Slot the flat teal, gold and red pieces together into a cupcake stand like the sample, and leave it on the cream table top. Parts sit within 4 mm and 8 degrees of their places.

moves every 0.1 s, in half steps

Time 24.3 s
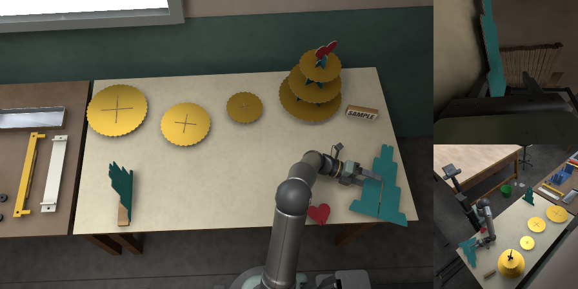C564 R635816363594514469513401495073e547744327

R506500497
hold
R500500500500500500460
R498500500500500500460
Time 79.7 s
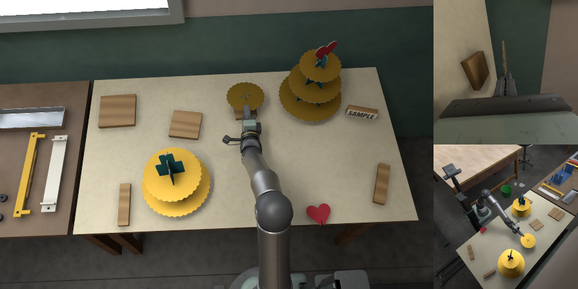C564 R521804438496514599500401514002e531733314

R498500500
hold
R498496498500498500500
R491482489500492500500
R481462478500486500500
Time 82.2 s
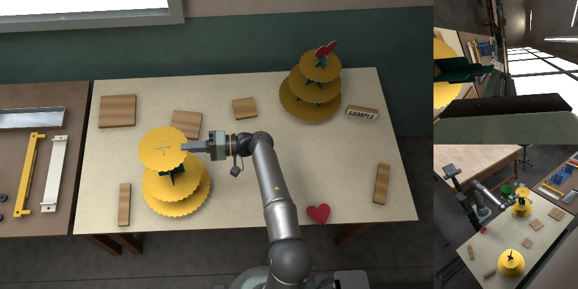C564 R468745366400501497499400501002e538720282

R502534500
R498524498
R500514500
hold
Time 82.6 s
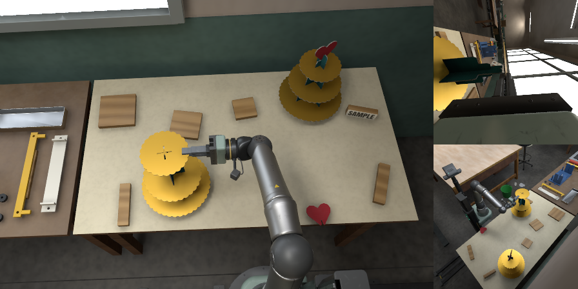C564 R468751366400500495500400500002e538720284

hold
hold
R500502502
R500506502
R500510502
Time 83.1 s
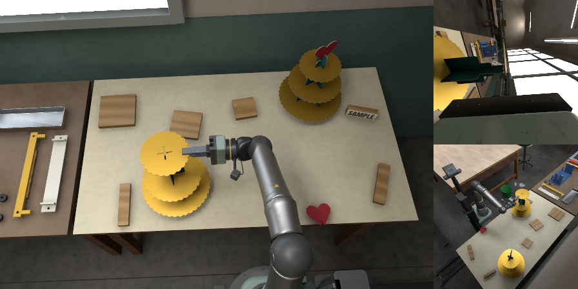C564 R468752366400500495500400500002e538721285

R500510500
R500510500
R498510500
hold
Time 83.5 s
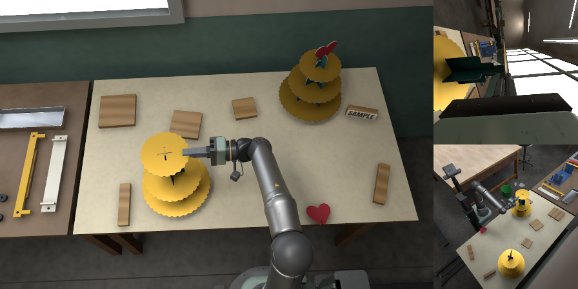C564 R468754366400498496502400500002e539721286

hold
hold
R500498500
R500490500
R500484498500500496500
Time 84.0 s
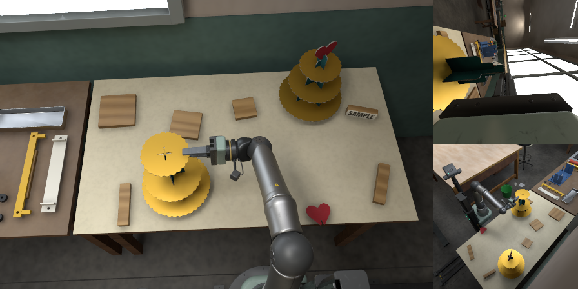C564 R468753366400500495500400500002e538721285

R500486498
hold
R500502500
hold
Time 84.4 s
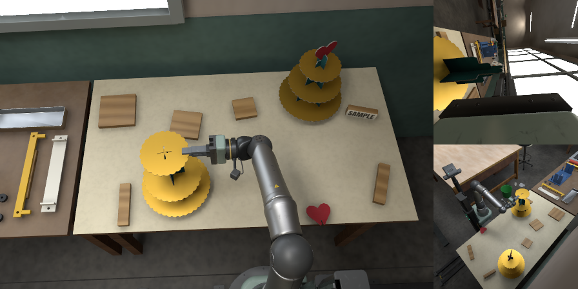C564 R468751366400501495499400500002e538720284

hold
hold
R500502500
R500506500
R500510500
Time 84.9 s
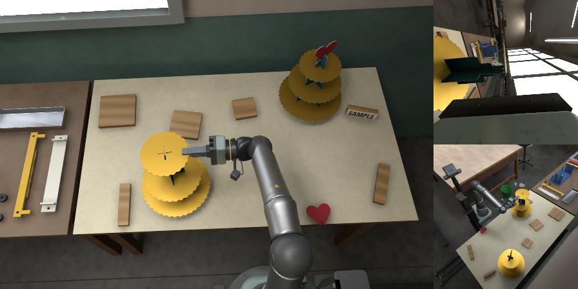C564 R468752366400501495499400501002e538720284

R500510500
R500510500
R500510500
R500506500
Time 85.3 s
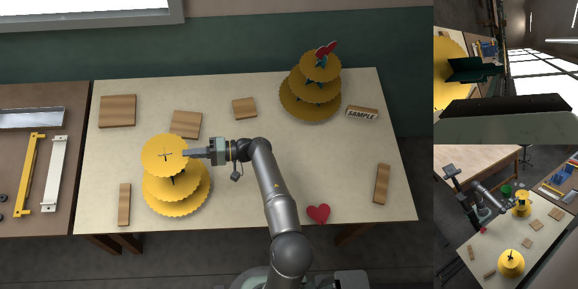C564 R468755366400500495500400501002e538721285

hold
hold
R500516500
R500530500
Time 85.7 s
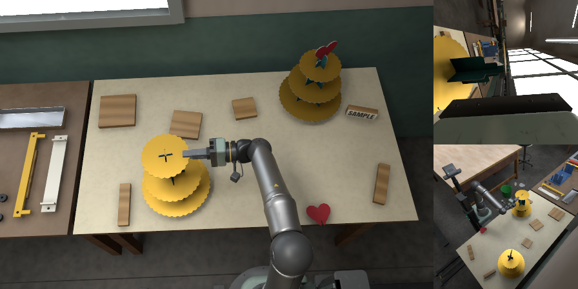C564 R468757366400500495499400501002e538721286

R500530500
R500524500
R500520500
R500514500
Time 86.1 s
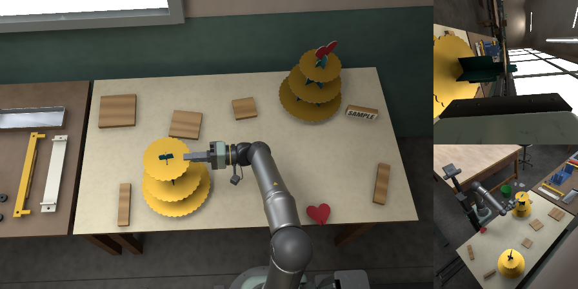C564 R468762366400500495500400501002e539721288

R500506500
hold
hold
R500512500
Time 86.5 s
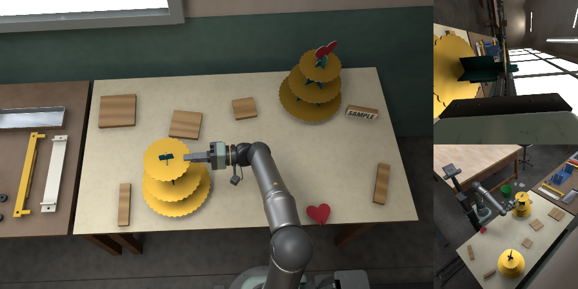C564 R468763366400501495499400500002e539722289

R500524500
R500526500
R500520500
R500516500
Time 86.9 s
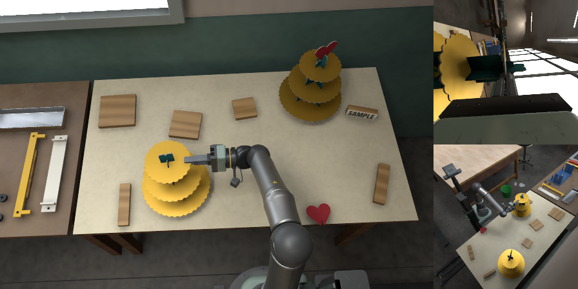C564 R468768366400500495500400501002e539722291

R500512500
R500508500
hold
hold
hold
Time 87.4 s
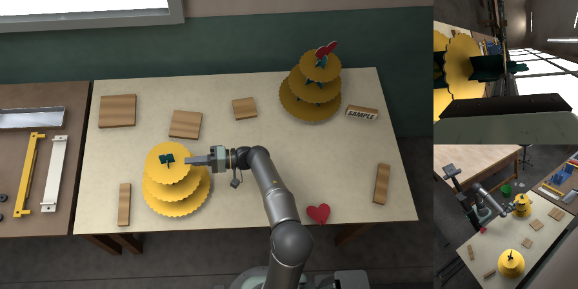C564 R468770366400500495500400501002e539723292

R500500500500500500520
hold
hold
hold
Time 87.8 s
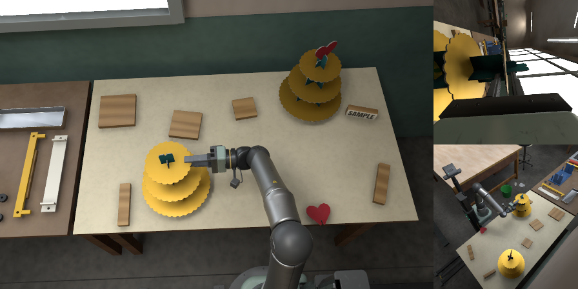C564 R468770366400500495500400501022e539723292

R512498501
R536498502
R551498502
R549498502
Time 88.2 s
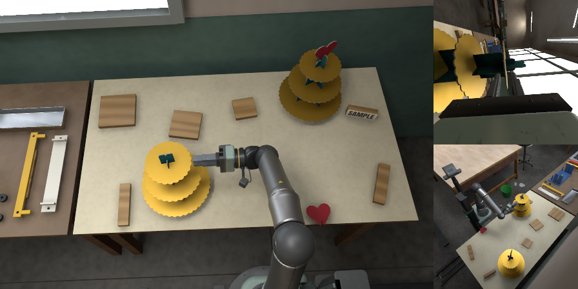C564 R475769366400500496500400501022e540722292

R534498502
hold
R502500500
hold
hold
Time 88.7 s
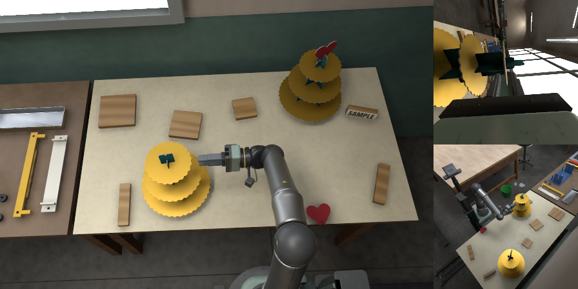C564 R479769366400500495499400501022e541723291

R515504506492506501504
R530508513484514502513
R546514517478522503500
R557520520474526501510
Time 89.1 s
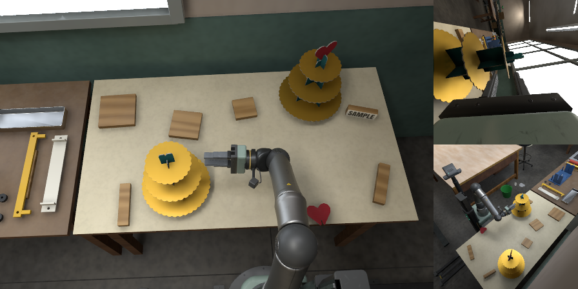C564 R485771369400499505501401511035e542722290

R565522521468532502500
R571524520464534502510
R574526515464536502500
R572528514464536502510
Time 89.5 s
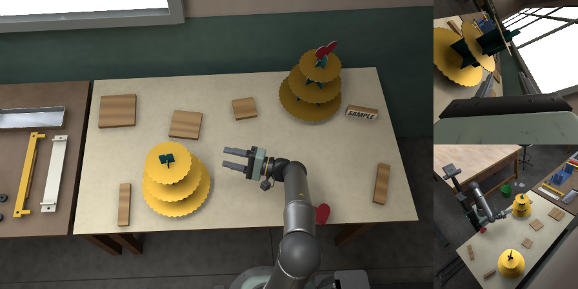C564 R501776373405503531509407536055e543721284

R572526510464536502500
R571528508464536502511
R571528502464536502500
R570528500462536502510
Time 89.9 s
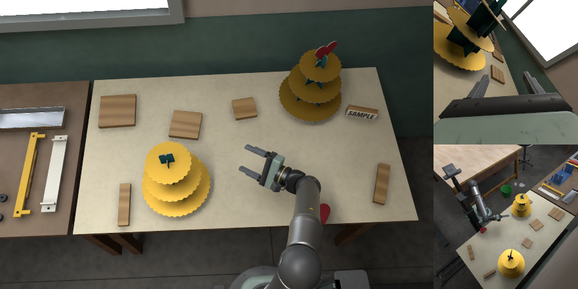C564 R515782375415511551522418554076e542719276

R570528496462536502500
R570530492464536502510
R569530488464536502500
R567530486464536502508
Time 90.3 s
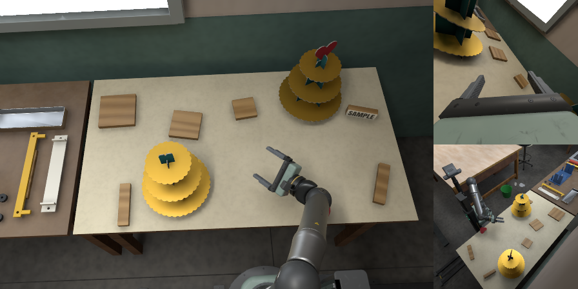C564 R533789373434529569543439567096e539718268

R566530482462536500500
R566532476462534500504e478498470
R565532472464536502500e477500475
R565532470464536502500
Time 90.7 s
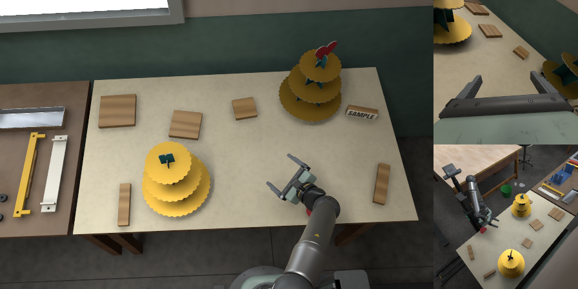C564 R548796368453549574563459567108e535718261

R563530466462536502500
R562530462462536502500
R562530459464536502500
R561530455462536502500
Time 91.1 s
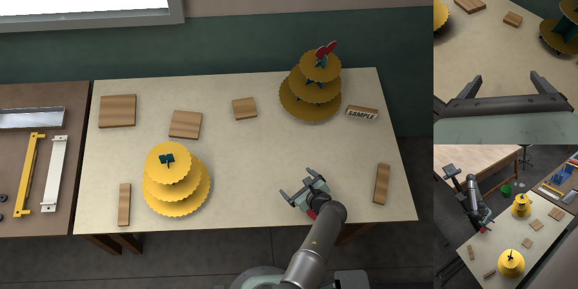C564 R562803360472568567580478556108e532718256

R559530453462536502500
R556530449464536502500
R552528446464534502500
R546524446466532502500
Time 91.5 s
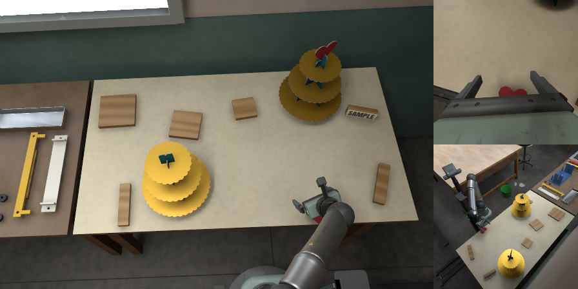C564 R574809348487585551593493536108e531718256

R539522453472528501500
R531518458476522501500
R524514465482516502500
R517510476486512502500
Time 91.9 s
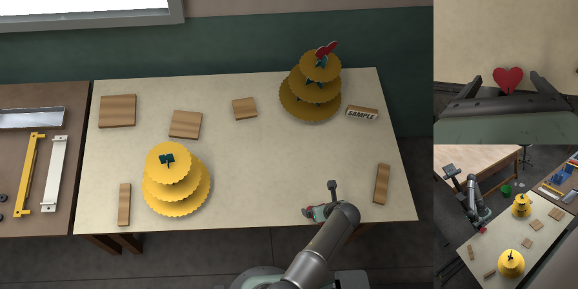C564 R581813340493592538598499521108e531718258

R509506487492508501500
hold
hold
hold
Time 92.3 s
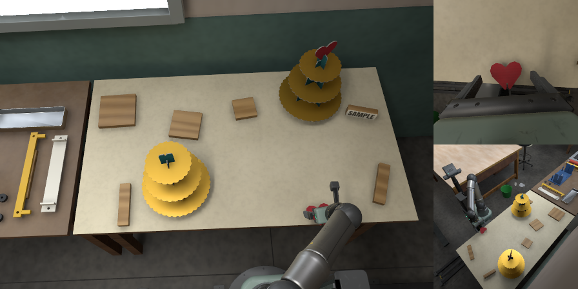C564 R583814337494594534599500516108e531718258

R499518506
R499536512
R498538514
R497536512
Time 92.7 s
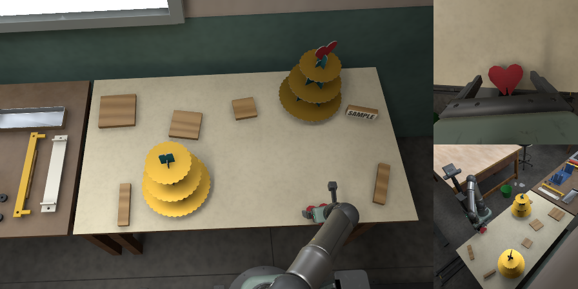C564 R583819339494594534599500516108e535718262

R497534510
R499528510
R499516506
hold
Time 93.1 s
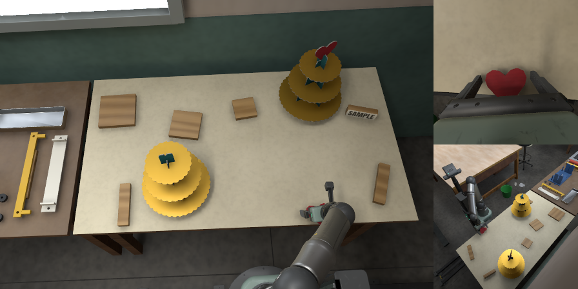C564 R582826341494594534599500516108e538718265

hold
R500500500500500500475
hold
hold
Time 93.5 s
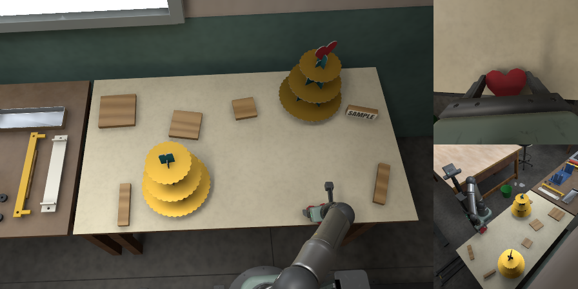C564 R582826341494594534599500516087e538718265

hold
R500496500
R500484500500500500495
R500470500
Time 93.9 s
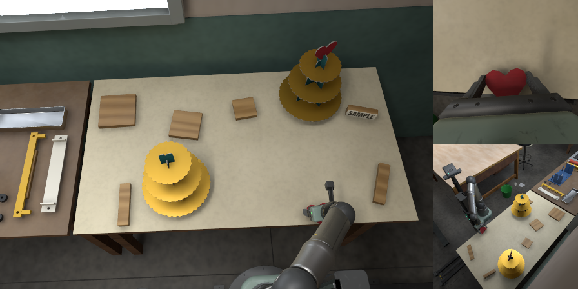C564 R582825341494594534599500516087e538718265

R500460500
R500456500
R500460500
R500470500e483500494
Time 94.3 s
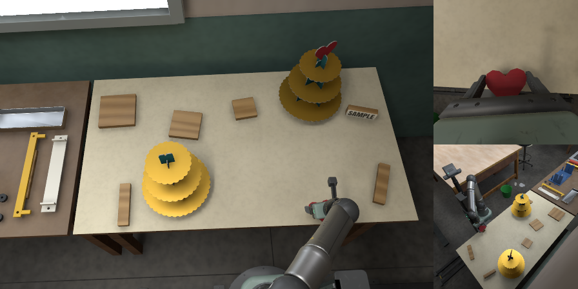C564 R582815341494594534599500516087e534718261

R500484500
hold
hold
hold
R478488505505494505500
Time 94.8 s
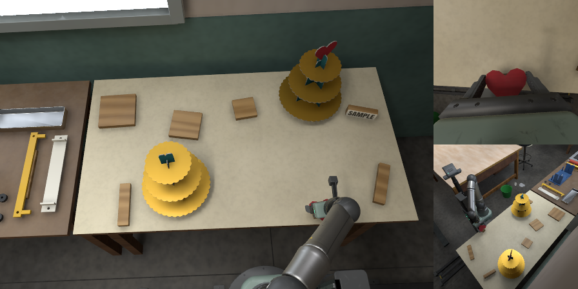C564 R582813341494594534599500516087e532718260

R455474511510488513500
R433462516514482518500
R418452522517478524500
R404444523520476530500
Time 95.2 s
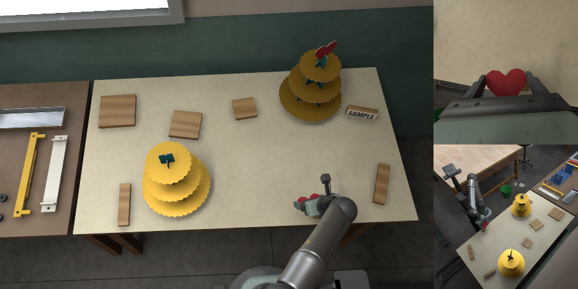C564 R568805345477588541595511529087e529718256

R394438525522474532500
R390434525524472533500
R390434525524470533500e495502491
R392434523524470533500e498502498
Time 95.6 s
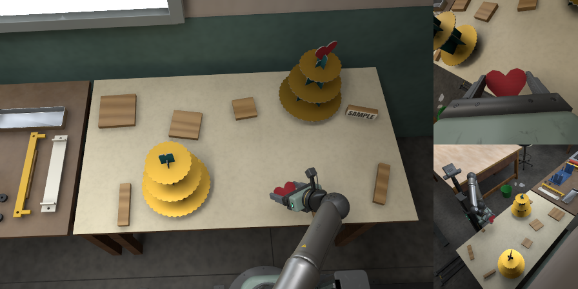C564 R544791350448571547582526551087e527719252

R392432521522472534500
R392432521522472534500
R392432521524472535500
R394432521524472535500
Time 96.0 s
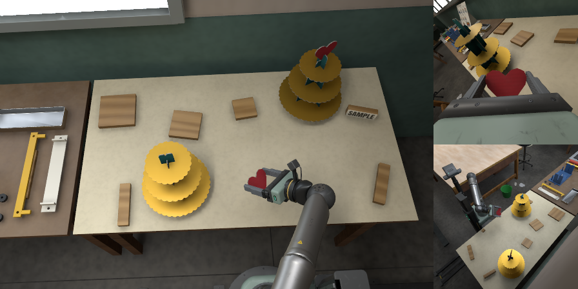C564 R520776355423547543561533572087e529719252

R396432520524472533500
R395432518522472534500
R395432518522472534500
R397432518524472533500
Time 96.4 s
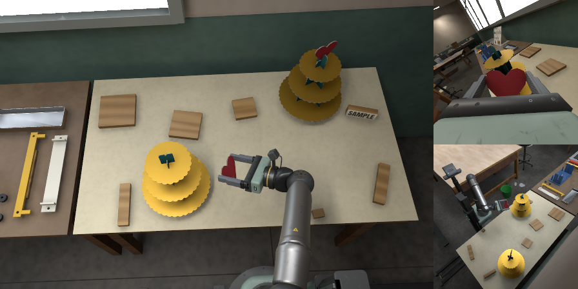C564 R497761359407519530535531588087e533718258

R399432516524472533500
R399432516522472534500
R399434516522472534500
R403436515522474532500
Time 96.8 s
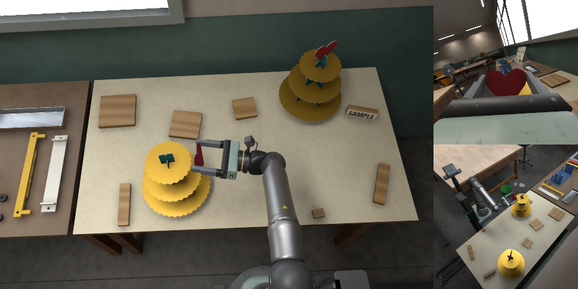C564 R477747361401494512511522597087e536718272

R409438515522474532500e510512581
R419444512519476528500
R433454512515482524500
R448482506512486517500
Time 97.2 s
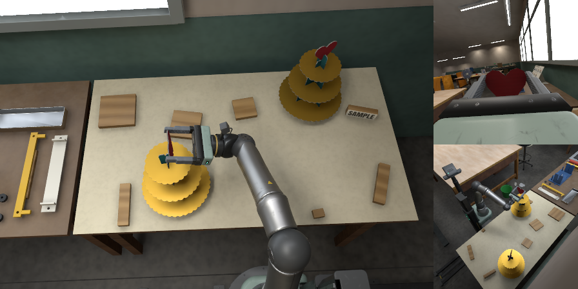C564 R456733364405470489487504599087e537722289

R470510505507492511500
R488524503
R496526500
R500516500
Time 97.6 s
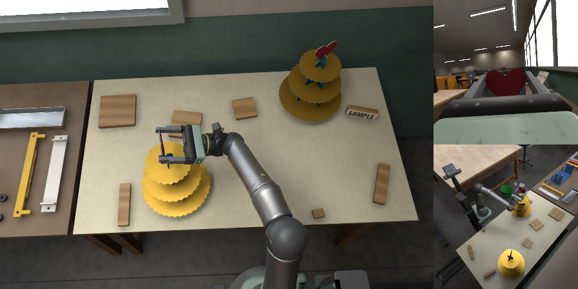C564 R452736365408465485483500599087e537724296

hold
hold
hold
R502508500500498500500
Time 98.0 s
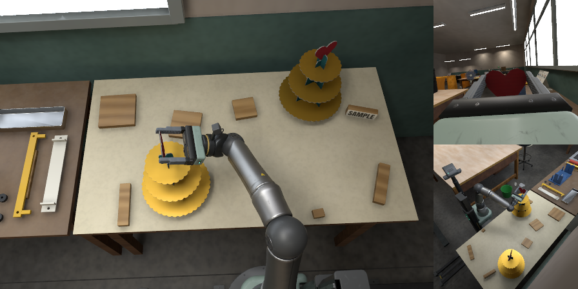C564 R452737365407465484483500599087e537724296

R502514500
R500516500
R500516498
R500516500
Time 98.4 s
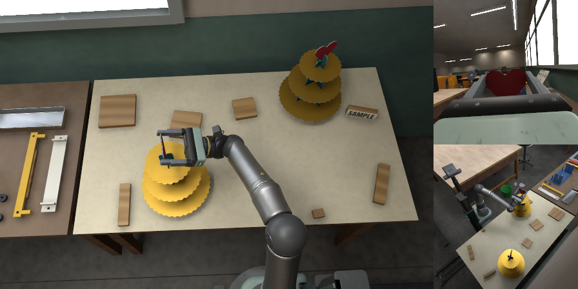C564 R452741365408465484483501598087e537724297

R500516500
R500516500
R500518500
R498518500
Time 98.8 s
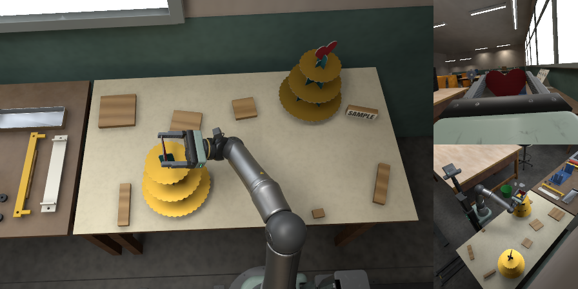C564 R452744365408465484483501598087e537725299

R498516500
R500510500
hold
hold
R500500500500500500500
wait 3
R500500500500500500521
hold
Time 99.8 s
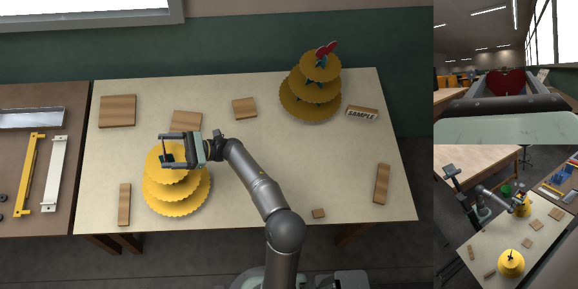C564 R452746365408465484482500598087e537726300

hold
hold
hold
hold
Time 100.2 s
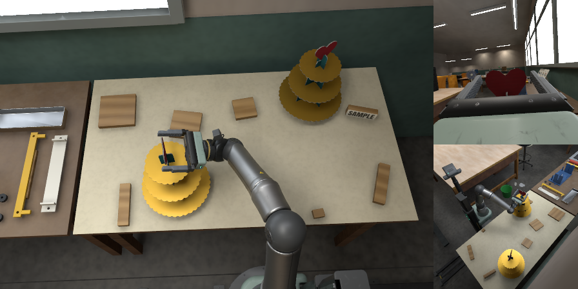C564 R452746365408465484482500598108e537726300

hold
R519500504
R541498509500500498500
R560494511
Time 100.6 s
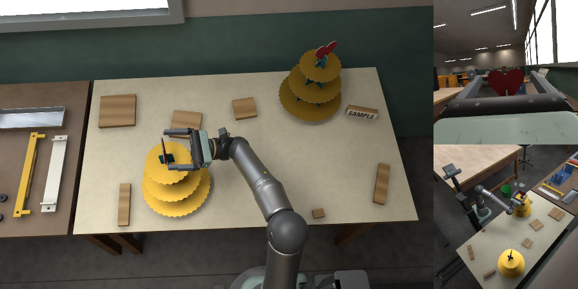C564 R458746366407466484483501598108e538725299

R566490510
R557492509
R547492509
R527494505
